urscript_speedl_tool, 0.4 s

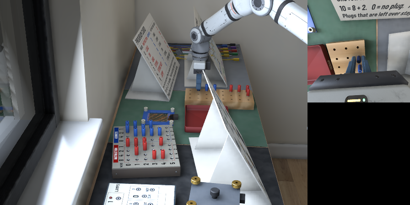R 186 821 1897, -1 100 0, 10 0 99, 18. Base. Camera 880, 0 43 90, 100 0 0

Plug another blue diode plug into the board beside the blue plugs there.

speedl(in_tool([0.000, 0.000, 0.000, 0.00, 0.00, 0.00]), a=5)
rq_move(255)
set_base([0.000, 0.000, 0.000])
